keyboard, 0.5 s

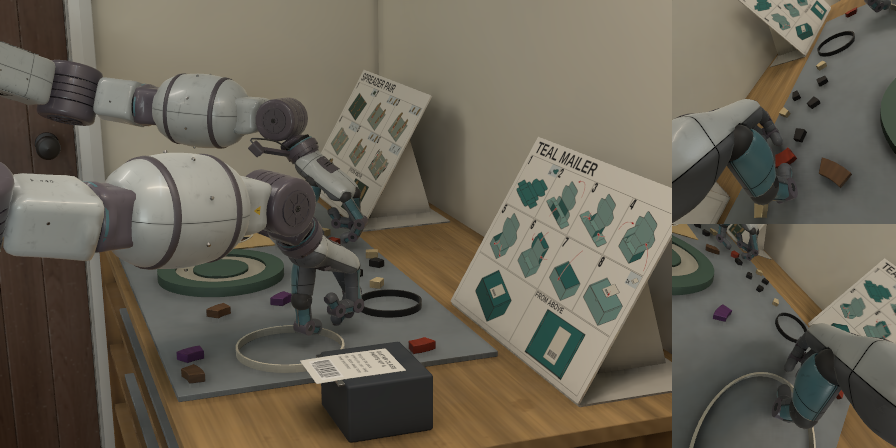R -25 594 1558, 0 100 0, 69 0 72, 13, tips 24 35 133, 26 82 135, 9 54 93. L -19 597 2035, 0 100 1, -89 -1 46, 20, tips 24 -30 133, 25 -87 135, 8 -54 93. Base. Camera 1506, -1 27 96, 100 2 0

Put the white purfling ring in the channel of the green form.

R> a1 f2 L> f1 x1
